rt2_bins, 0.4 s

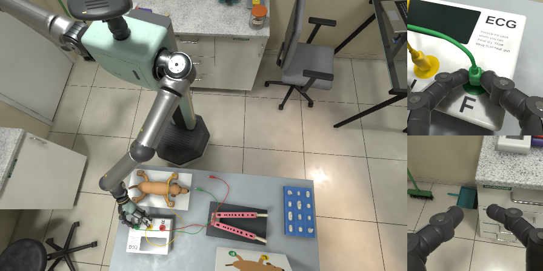R -227 -555 254, -75 -39 -53, -47 88 1, 23, tips 0 -21 145, 23 103 129, 0 19 147, -23 102 129. L 733 186 94, 62 52 -58, 57 -81 -12, 9, tips 0 14 144, 23 -77 145, 0 -13 147, -23 -77 146. Base. Camera 504 536 1263, -29 -16 -94, -37 93 -4

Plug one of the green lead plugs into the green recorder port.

0 128 128 128 128 128 128 209 128 128 128 128 128 128 128 128 128 128 128 128 119 121 139 127 129 129 222 128 132 129 128 124 126 128 123 127 128 124 127 128 128 128
